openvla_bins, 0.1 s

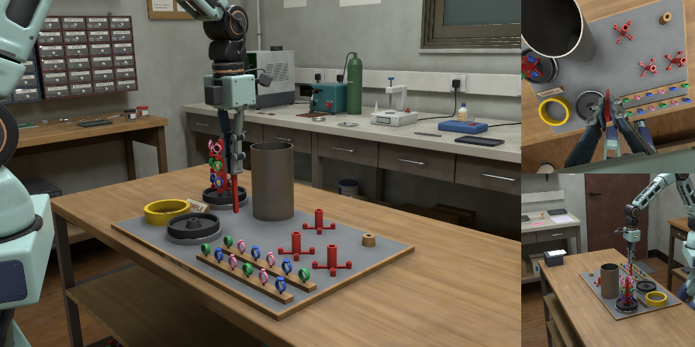R -56 -20 1062, 4 96 26, 67 17 -73, 8. Base. Camera 429, -3 -97 -26

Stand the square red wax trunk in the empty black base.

112 126 131 128 128 128 14 128 128 128
